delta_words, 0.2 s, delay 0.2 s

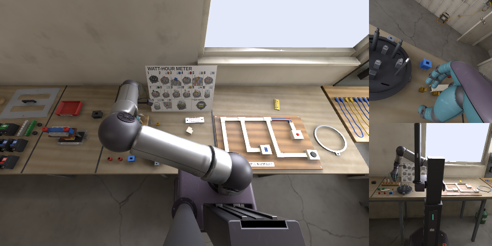R -266 687 312, 0 100 0, -27 0 -96, 42, tips 15 18 125, 24 75 125, 6 75 126, -10 40 66, -22 39 60. Base. Head 0 63. Camera 1658, 0 89 45, 100 0 0

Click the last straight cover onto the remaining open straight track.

R left 100 down 30 near 62 ccw 24 open 1t500501500i500500500m500500500r500500499l500500500 B500500500 E500499
